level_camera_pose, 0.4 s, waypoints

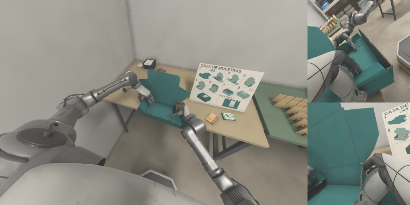R 145 622 476, -71 53 46, 36 -27 89, 101, tips 9 -7 133, 24 109 136, 7 111 135, -12 111 132. L -65 599 507, -2 100 0, -95 -2 32, 49, tips 14 -20 134, 25 -83 135, 6 -86 135, -11 -82 131. Base. Camera 1439, 0 76 65, 100 0 0
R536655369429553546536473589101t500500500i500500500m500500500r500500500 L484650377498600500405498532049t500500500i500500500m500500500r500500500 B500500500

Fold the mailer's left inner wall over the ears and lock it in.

R536657369430554547536470588085t501503501i502500500 L483653377492600501406492532031t500494499i500502500m500503500r500502500
